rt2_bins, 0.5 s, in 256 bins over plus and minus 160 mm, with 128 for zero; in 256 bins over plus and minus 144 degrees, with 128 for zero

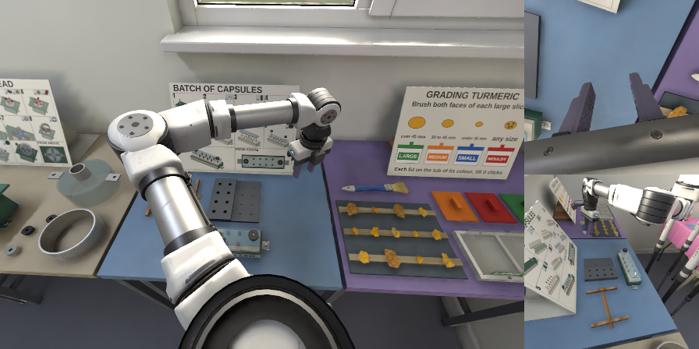R 690 -100 113, 5 3 -100, 50 -87 0, 42. Base. Camera 247 4 605, 65 3 -76, 5 -100 0

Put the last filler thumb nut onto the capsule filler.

0 215 104 129 130 126 168 158 128 128 128
